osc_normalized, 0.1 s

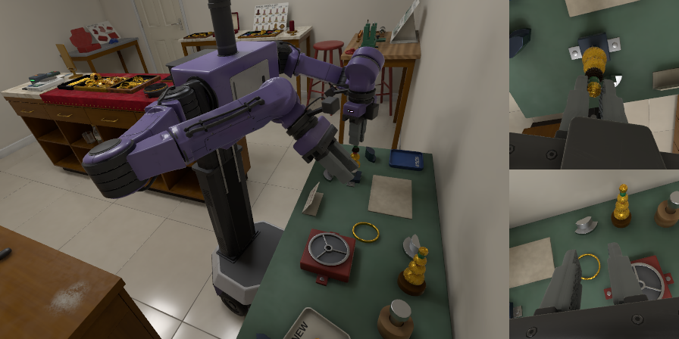R 516 -202 216, 72 7 -69, 10 -99 0, 30. L 456 48 147, 0 0 -100, -19 -98 0, 15. Base. Camera 662 -667 578, -53 61 -58, 81 58 -13

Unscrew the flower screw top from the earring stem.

[0.000, 0.000, 0.000, 0.000, 0.000, 0.000, 0.35, -0.003, 0.004, 0.001, 0.001, 0.001, -0.003, 0.46, 0.000, 0.000, 0.000]
